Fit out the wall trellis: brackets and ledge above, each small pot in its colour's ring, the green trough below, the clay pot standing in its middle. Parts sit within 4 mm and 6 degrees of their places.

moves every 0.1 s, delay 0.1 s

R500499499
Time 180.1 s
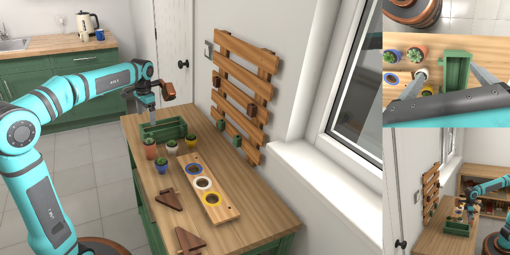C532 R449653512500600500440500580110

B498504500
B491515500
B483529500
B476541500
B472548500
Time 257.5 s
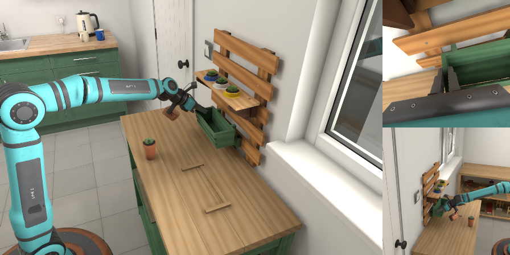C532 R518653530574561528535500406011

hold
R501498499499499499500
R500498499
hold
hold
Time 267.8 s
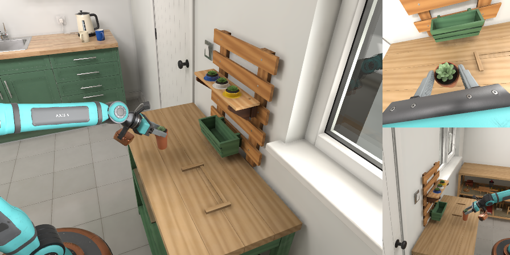C532 R471655492570561537547500412057

R567457511501503497500
R568457511501504497500
R568458511501504497500
R568461511501504497500
R568466512501504497500
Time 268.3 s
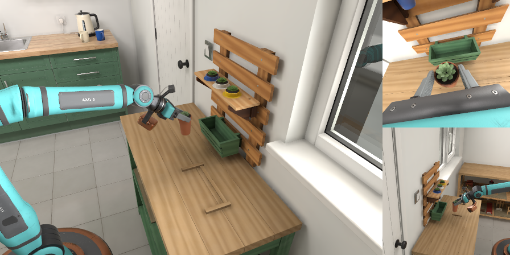C532 R497639497573559535543500410057

R565479513501504497500
R560494513502505497500
R548510512502504497500
R535519509
R522518507
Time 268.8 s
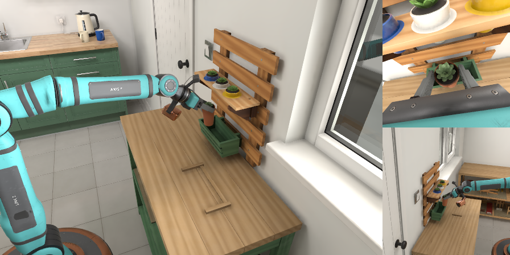C532 R522633502576557531538500408057

R512513504
R506506502
hold
R500500500
hold
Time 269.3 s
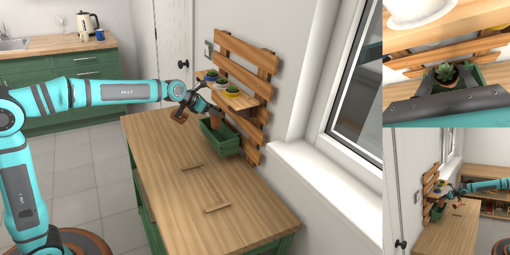C532 R528638504577556531537500407057

hold
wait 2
R500505500500500499500
R501512501500500498500
R503522502
R505527503
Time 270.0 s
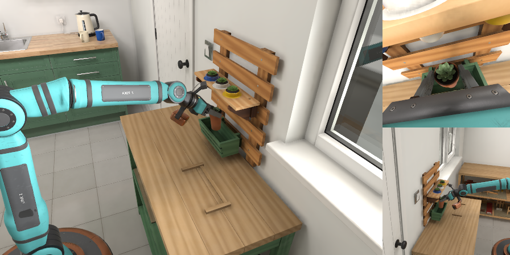C532 R528641504578555531537500407057

R506530503500500500500
R506530502500500501500
R506526502499500502500
R505522502499500503500
R505518502499500503500
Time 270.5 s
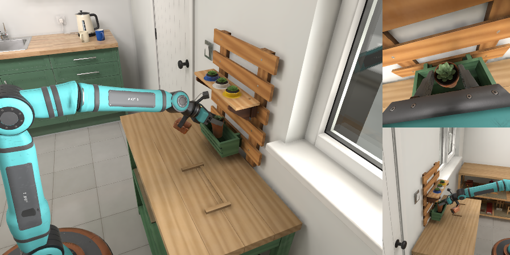C532 R531652505577556531537500407057

R503514501499500503500
R502509501499500503500
R501506500
hold
hold
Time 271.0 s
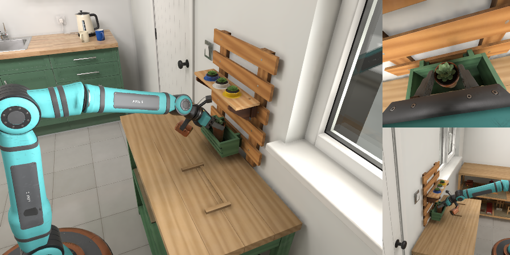C532 R532657506575559530537500407057

hold
R499499500500500500518
hold
hold
hold
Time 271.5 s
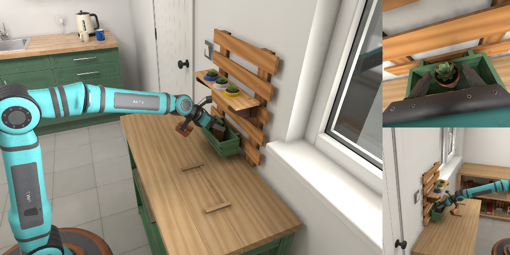C532 R532657506575559530537500407075

R499498499
R495493498
R489487495
R482479493
R476473491
R470468488
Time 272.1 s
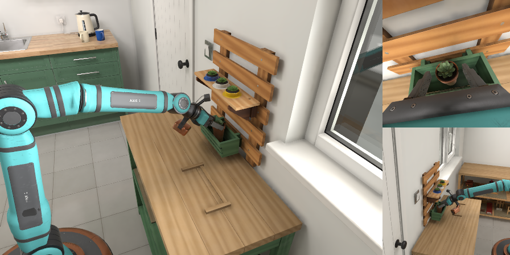C532 R529654504575559530537500407075

R464466486500500500522
R456469482
R450474480500500500529
R452480481
R459485483
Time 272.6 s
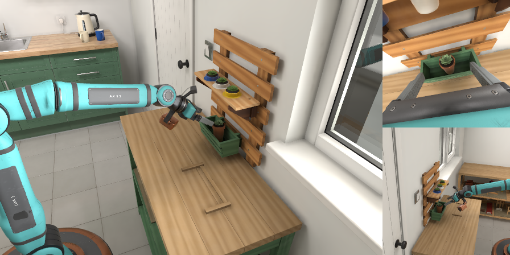C532 R514643498575559530537500407110

R472490488
R482494493
hold
hold
hold
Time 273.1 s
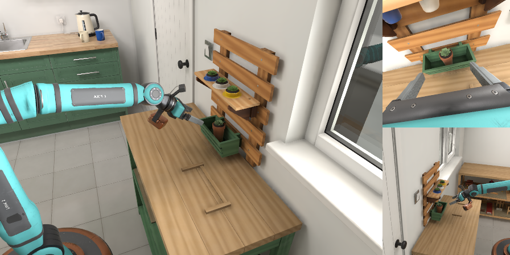C532 R506640495575559530537500407110

hold
hold
hold
hold
hold
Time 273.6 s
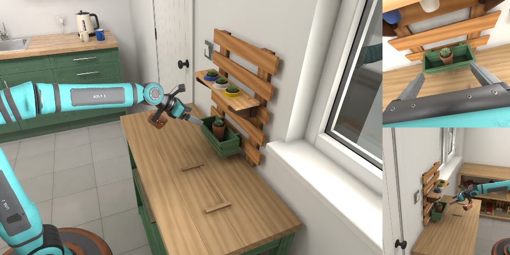C532 R505640495575559530537500407110

hold
hold
hold
hold
hold
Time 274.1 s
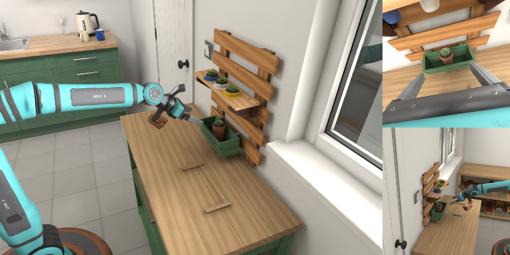C532 R505640495575559530537500407110

done
